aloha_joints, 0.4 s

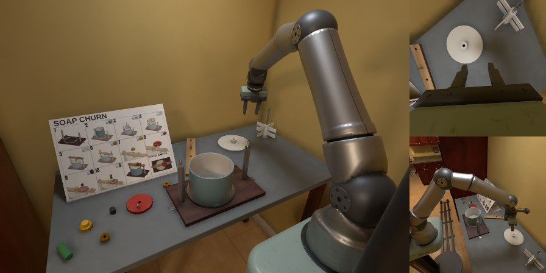R joints 14 37 -5 82 1 48 10, 651 -207 1011, 21 -11 -97, -48 -88 0, 44. Torso joints 539. Camera -114 441 1401, 78 -41 -47, -46 -89 1
[0.253, 0.653, -0.090, 1.423, 0.016, 0.835, 0.173, 0.40, 0.539]

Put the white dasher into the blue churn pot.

[0.464, 0.840, 0.000, 1.088, 0.050, 0.901, -0.158, 0.40, 0.539]
